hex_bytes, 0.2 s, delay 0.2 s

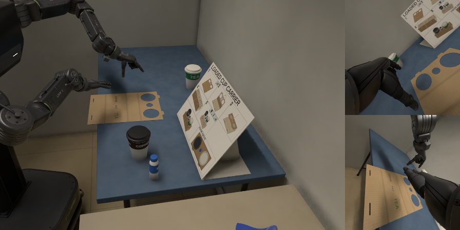R -316 672 1077, 11 98 18, 50 -21 84, 25, tips 47 87 63, 23 120 82, 3 129 85, -15 122 82, -33 100 76. L -170 651 1279, 24 97 3, -96 24 -14, 61, tips 13 11 103, 13 -89 104, 5 -37 62, -9 -34 56, -18 -33 50. Base. Camera 1550, 2 57 82, 100 -4 0

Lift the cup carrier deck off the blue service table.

800800800800800800AFF8008008008008008008008008008008008008008008008008008008008008003E78008008008008008008008008008008008008008008007B69636E6
